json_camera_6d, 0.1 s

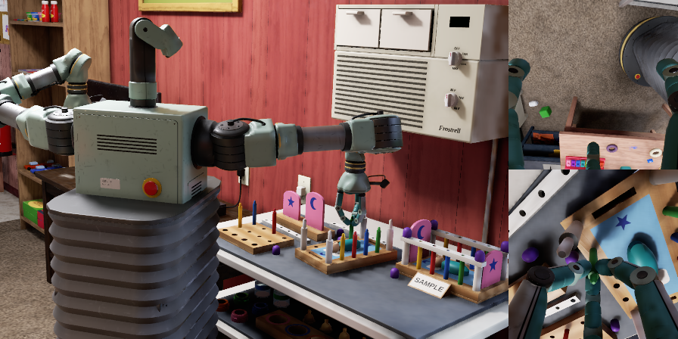R 287 150 1906, -2 97 23, -50 18 -84, 6, tips 0 -11 146, 10 5 146, -9 5 146. L -540 -86 2001, -2 97 22, 97 8 -25, 142, tips 0 82 147, 71 -41 147, -71 -41 147. Base. Camera 669, 2 -97 -23
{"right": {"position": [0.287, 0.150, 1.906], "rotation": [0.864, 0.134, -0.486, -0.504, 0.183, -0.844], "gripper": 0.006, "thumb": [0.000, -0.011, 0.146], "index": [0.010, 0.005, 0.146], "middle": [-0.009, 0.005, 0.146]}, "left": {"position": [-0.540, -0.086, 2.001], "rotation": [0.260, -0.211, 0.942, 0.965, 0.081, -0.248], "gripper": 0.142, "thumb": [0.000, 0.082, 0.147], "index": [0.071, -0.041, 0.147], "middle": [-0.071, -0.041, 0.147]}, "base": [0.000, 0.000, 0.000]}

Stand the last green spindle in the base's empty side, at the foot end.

{"right": {"position": [0.287, 0.148, 1.906], "rotation": [0.863, 0.133, -0.487, -0.504, 0.183, -0.844], "gripper": 0.005, "thumb": [0.000, -0.012, 0.146], "index": [0.011, 0.006, 0.146], "middle": [-0.010, 0.006, 0.146]}, "left": {"position": [-0.539, -0.086, 2.001], "rotation": [0.259, -0.211, 0.942, 0.965, 0.080, -0.248], "gripper": 0.142, "thumb": [0.000, 0.082, 0.147], "index": [0.071, -0.041, 0.147], "middle": [-0.071, -0.041, 0.147]}, "base": [0.000, 0.000, 0.000]}
